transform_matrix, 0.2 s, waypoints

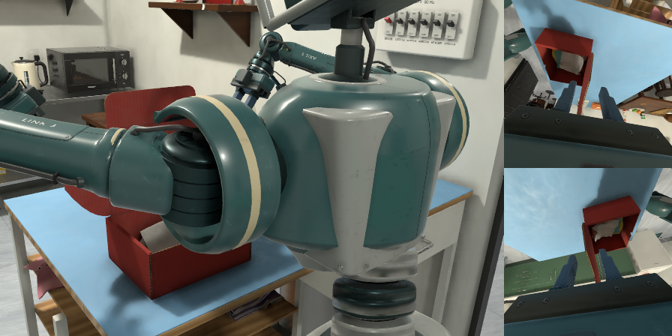R 557 -223 294, 1 58 -82, -100 2 0, 42. L 561 230 296, 0 -57 -82, 100 -1 1, 43. Base. Camera -368 501 570, 72 -61 -33, -64 -77 3
right matrix: -0.020 -1.000 0.008 0.557 -0.816 0.021 0.577 -0.223 -0.577 0.005 -0.816 0.294; gripper: 0.042
left matrix: 0.015 1.000 -0.003 0.561 0.821 -0.014 -0.571 0.230 -0.571 0.006 -0.821 0.296; gripper: 0.043
base: 0.000 0.000 0.000

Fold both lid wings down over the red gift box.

right matrix: -0.020 -1.000 0.008 0.558 -0.816 0.021 0.578 -0.218 -0.578 0.005 -0.816 0.287; gripper: 0.020
left matrix: 0.015 1.000 -0.003 0.561 0.821 -0.014 -0.571 0.225 -0.571 0.006 -0.821 0.289; gripper: 0.020
